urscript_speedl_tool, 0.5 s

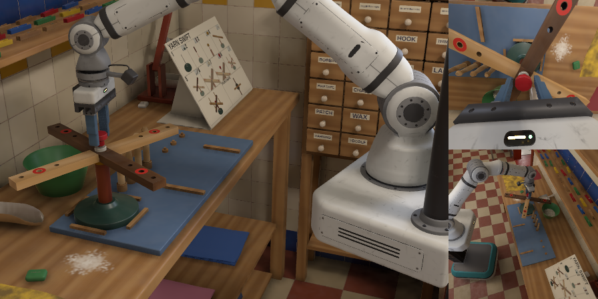R -279 524 1231, 0 100 0, -23 0 -97, 45. Base. Camera 1539, 0 41 91, 100 1 0

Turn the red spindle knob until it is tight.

speedl(in_tool([-0.001, -0.002, 0.000, 0.00, 0.00, -2.01]), a=5)
rq_move(150)
set_base([0.000, 0.000, 0.000])
